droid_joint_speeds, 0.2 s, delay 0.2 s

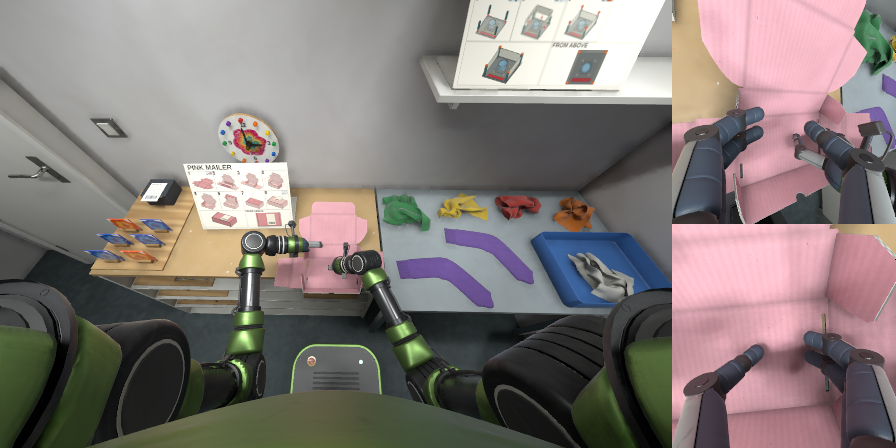R joints -23 -7 100 30 -66 101, 455 -30 822, 30 -5 -95, -1 -100 5, 44, tips 0 -31 145, 12 30 146, -12 30 146. L joints 7 -5 104 70 -87 75, 501 95 926, 38 -46 -80, -13 -88 45, 44, tips 0 31 145, 12 -30 147, -12 -30 146. Torso joints 693. Base. Camera 100 1 1687, 55 1 -83, 1 -100 0

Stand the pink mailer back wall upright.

[0.00, 0.00, 0.00, 0.00, 0.00, 0.00, 0.59, 0.000, 0.000, 0.000, 0.000, 0.000, 0.000, 0.000, 0.006, -0.001, 0.19, 0.04, -0.04, -0.03, 0.00, 0.60, 0.66, 0.000, 0.000, 0.000, 0.000, 0.000, 0.000, 0.000, 0.000, 0.000, 0.000, 0.000, 0.000, 0.00]
